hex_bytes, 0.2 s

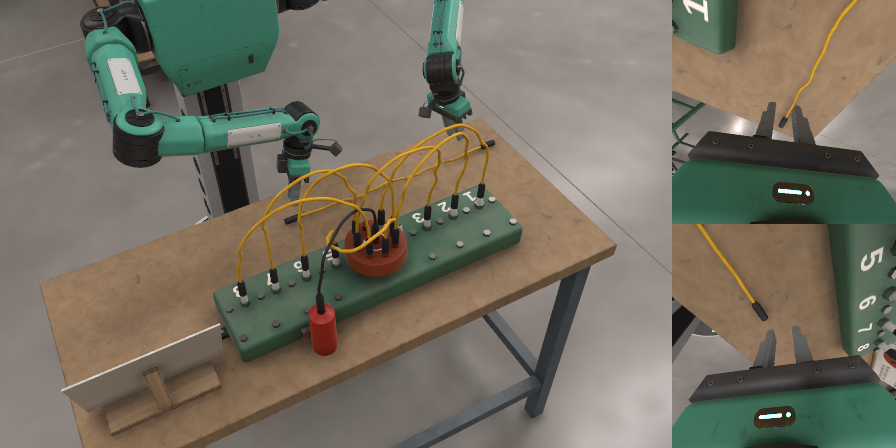R -165 1205 1241, -16 96 -21, 21 -18 -96, 25. L 255 1192 1449, 23 97 1, -61 14 78, 25. Base. Camera 1320, -4 72 69, 100 5 0

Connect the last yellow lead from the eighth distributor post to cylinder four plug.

8B86E17F186868168AC625AD8879137A465E93EC68800800800
